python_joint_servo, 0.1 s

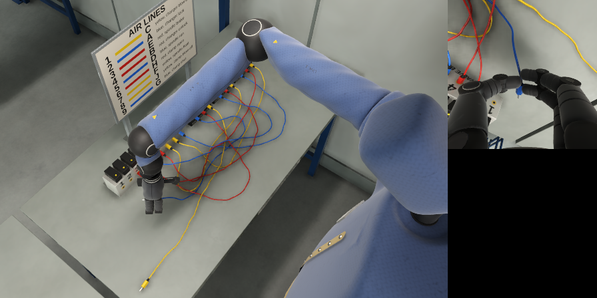R joints 86 13 -109 95 -68 -9 39, 721 78 947, 7 4 -100, -68 74 -2, 0, tips 0 -13 159, 15 5 160, -15 10 160. Torso joints 897. Base. Camera 125 410 2230, 36 -42 -83, -76 -65 0
arm.servo_j([1.505, 0.230, -1.907, 1.661, -1.181, -0.165, 0.677])
arm.gripper.move(0.000)
arm.move_thumb(0.000, -0.013, 0.159)
arm.move_index(0.015, 0.005, 0.160)
arm.move_middle(-0.015, 0.010, 0.160)
torso.move(0.897)
base.move(0.000, 0.000, 0.000)

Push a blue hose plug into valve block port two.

arm.servo_j([1.484, 0.230, -1.884, 1.604, -1.206, -0.196, 0.858])
arm.move_thumb(0.000, -0.008, 0.155)
arm.move_index(0.015, 0.001, 0.158)
arm.move_middle(-0.015, 0.005, 0.158)
